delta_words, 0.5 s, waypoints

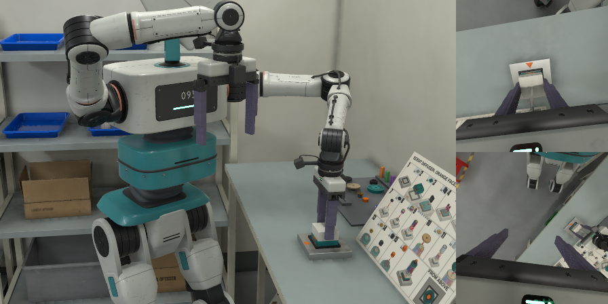R 2 348 1179, 0 100 0, 78 0 62, 128. L 279 675 1364, 0 100 0, -15 0 99, 57. Base. Camera 1514, 0 31 95, 100 -1 0

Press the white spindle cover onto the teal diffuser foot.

R right 0 L down 4 tipaway 0 open 15 B500500500
